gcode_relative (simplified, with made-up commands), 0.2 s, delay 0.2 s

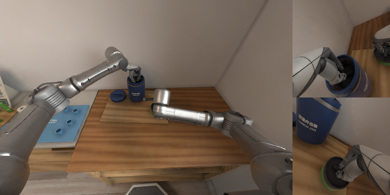R 609 -117 64, 1 0 -100, 96 -28 1, 2, tips 16 35 134, 17 59 137, 6 47 80, -11 43 71. L 752 31 186, 2 -2 -100, -59 81 -3, 5, tips 16 -35 134, 17 -64 135, 7 -48 68, -11 -46 61. Base. Camera 138 -5 631, 70 -4 -71, -6 -100 0

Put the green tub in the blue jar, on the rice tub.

T1 G91 G1 X0.4 Y0.3 Z4.6 A0.0 B0.0 C0.0 S0.0
T1 M100 (thumb) 0.7 3.4 -2.1
T1 M100 (index) 0.7 -2.6 -2.4
T1 M100 (middle) 0.0 0.1 -1.7
T1 M100 (ring) 0.0 0.0 -2.6
T2 G91 G1 X4.7 Y40.7 Z9.8 A0.5 B0.2 C4.1 S6.7
T2 M100 (middle) 0.1 2.4 1.7
T2 M100 (ring) 0.0 1.2 3.6
